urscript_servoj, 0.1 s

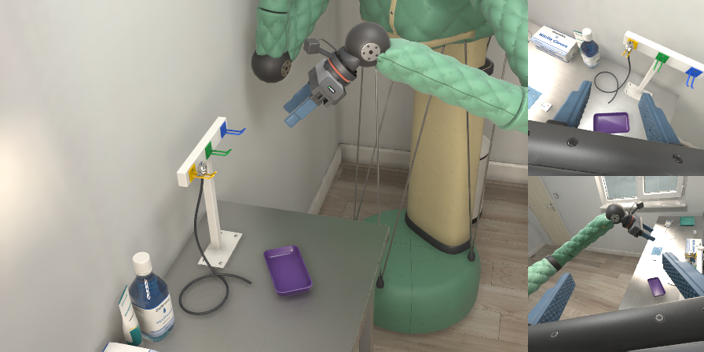R joints 51 -14 -18 145 51 -114 15, 465 91 705, 36 89 -29, 93 -37 2, 110. L joints 29 61 -11 115 -111 69 -3, 784 452 455, 68 -33 -65, -51 -85 -10, 60. Torso joints 855. Camera 1457 1535 1179, -40 -72 -57, -85 52 -7
servoj([0.8869, -0.2460, -0.3061, 2.5275, 0.8943, -1.9923, 0.2705]) # right
rq_move(0) # right
servoj([0.5145, 1.0597, -0.1965, 1.9995, -1.9292, 1.2125, -0.0566]) # left
rq_move(115) # left
set_torso([0.855])

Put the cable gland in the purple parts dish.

servoj([0.8867, -0.2458, -0.3050, 2.5277, 0.8956, -1.9924, 0.2704]) # right
servoj([0.6794, 0.9805, -0.3409, 1.8950, -1.9217, 1.3430, -0.1285]) # left
